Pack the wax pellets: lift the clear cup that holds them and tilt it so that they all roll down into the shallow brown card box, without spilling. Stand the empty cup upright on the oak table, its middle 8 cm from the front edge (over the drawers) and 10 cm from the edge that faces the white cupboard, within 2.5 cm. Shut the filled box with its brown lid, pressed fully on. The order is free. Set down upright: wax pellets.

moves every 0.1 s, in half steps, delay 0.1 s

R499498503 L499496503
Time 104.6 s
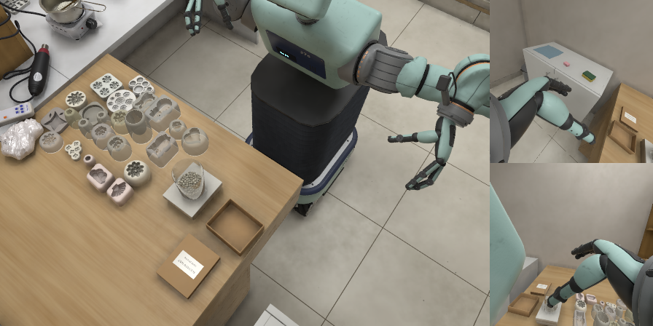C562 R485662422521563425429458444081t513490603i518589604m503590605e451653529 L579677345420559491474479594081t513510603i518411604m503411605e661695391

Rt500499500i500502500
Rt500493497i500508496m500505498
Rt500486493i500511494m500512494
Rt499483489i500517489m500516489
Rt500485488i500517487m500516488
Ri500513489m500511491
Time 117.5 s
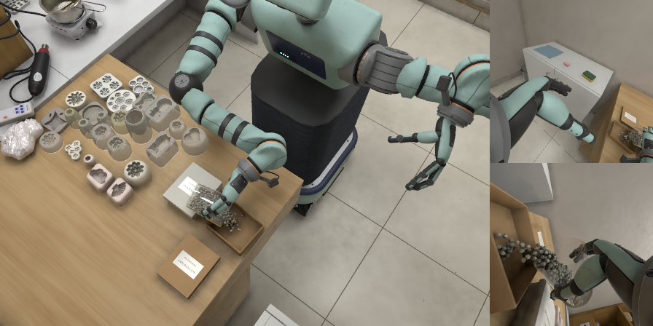C562 R481737346426566486472451418067t513498604i518578605m503578605e464714421 L579677345420559491474478594081t513510603i518411604m503411605e661695391

R515494494504498509500
R515494494505498511500
R516494491505500511500
R516494491505500511500
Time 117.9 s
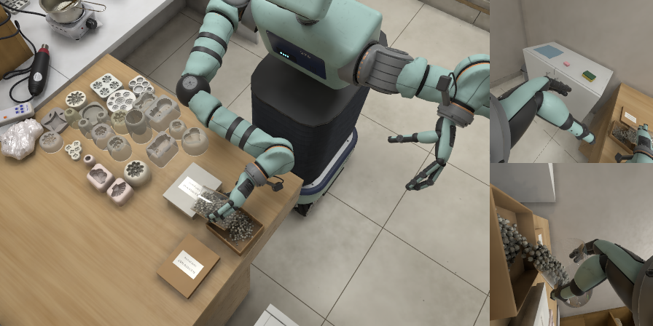C562 R484736344420559488476452416067t513498604i518578605m503578605e469713419 L579677345420559491474478594081t513510603i518411604m503411605e661695391

R516494491505500511500e530486487
R516494491505500511500e531486489
R516494491505500511500e530490491
R517494493506498513500e530492491
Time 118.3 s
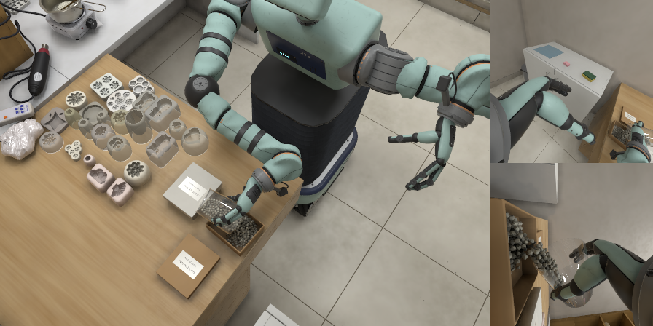C562 R487736342415553491480454414067t513498604i518578605m503578605e475711417 L579677345420559491474478594081t513510603i518411604m503411605e661695391

R515496494507498514500e530494491
R514494495506500515500e532494493
R512494497506500515500
R511494498507500514500
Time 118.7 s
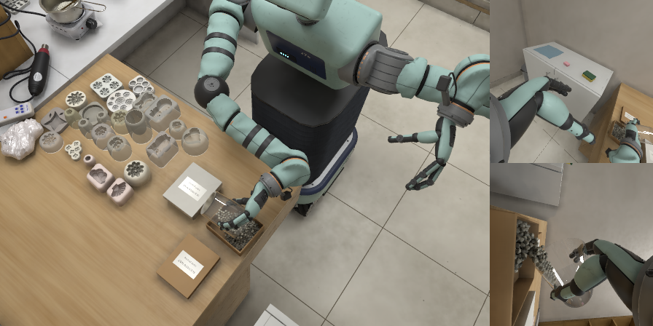C562 R490735340410544494485456411067t513498604i518578605m503578605e481710415 L579677345420559491474478594081t513510603i518411604m503411605e661695391

R509496499505498511500
R507496500502498506500
hold
hold
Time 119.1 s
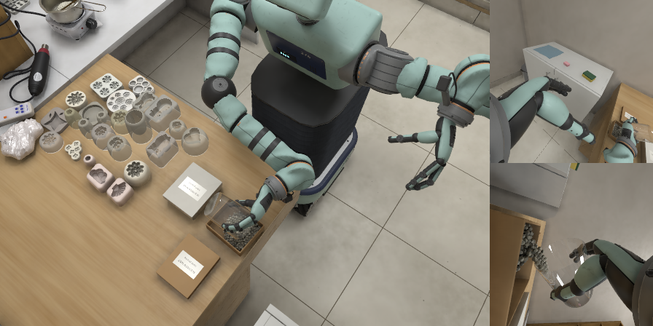C562 R492735338407536495489459410067t513498604i518578605m503578605e485709414 L579677345420559491474478594081t513510603i518411604m503411605e661695391

R498496504500500500500
hold
hold
hold
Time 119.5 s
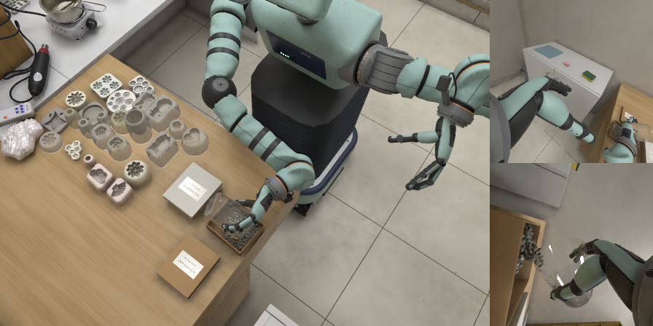C562 R492735338407536495489459409067t513498604i518578605m503578605e485709414 L579677345420559491474478594081t513510603i518411604m503411605e661695391

hold
Lt500503499i500496498m500498499
Lt500510495i500489494m500493496
Lt498515491i500484490m500485491
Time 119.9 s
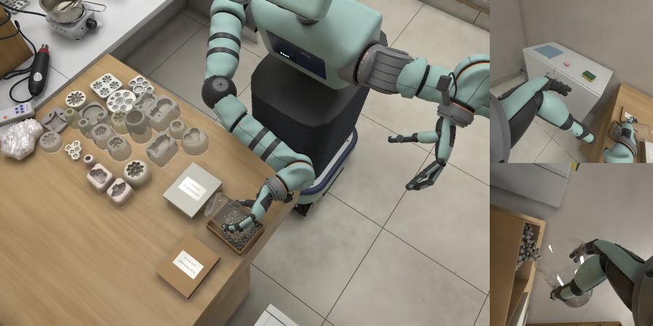C562 R492735338407536495489459409067t513498604i518578605m503578605e485709414 L579677345420559491474478594081t513511603i518411604m503410605e661695391

Lt500517487i500482488m500484489
Lt500512490i500486490
Li500490492m500491493
Lt501504497i500493494
